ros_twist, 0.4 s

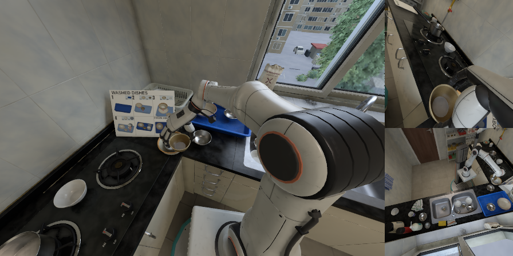R 433 288 956, 0 2 -100, -37 93 2, 102, tips 22 5 177, 33 129 178, 9 127 178, -15 61 79, -31 60 72. Base. Camera 21 168 1480, 70 9 -71, 13 -99 0

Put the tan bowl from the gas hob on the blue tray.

twist: {linear: {x: 0.190, y: -0.140, z: -0.001}, angular: {x: -0.01, y: 0.00, z: -0.16}}
gripper: {position: 0.087}
thumb: {thumb_x: 0.000, thumb_y: 0.000, thumb_z: 0.000}
index: {index_x: 0.000, index_y: 0.000, index_z: 0.000}
middle: {middle_x: 0.000, middle_y: 0.000, middle_z: 0.000}
ring: {ring_x: 0.000, ring_y: 0.000, ring_z: 0.000}
little: {little_x: 0.000, little_y: 0.000, little_z: 0.000}
cmd_vel: {linear: {x: 0.000, y: 0.000}, angular: {z: 0.000}}
